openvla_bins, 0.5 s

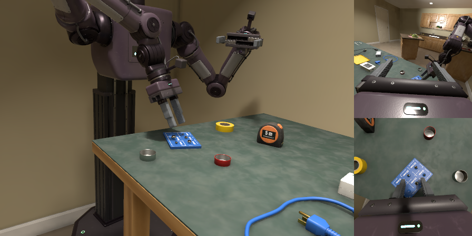R -1 10 792, 36 93 2, -50 21 -84, 41. L 192 -245 874, -42 28 -86, -90 -20 38, 110. Camera 1135, 6 -96 -26

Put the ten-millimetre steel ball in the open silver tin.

128 129 128 128 128 128 95 127 145 133 128 128 128 255
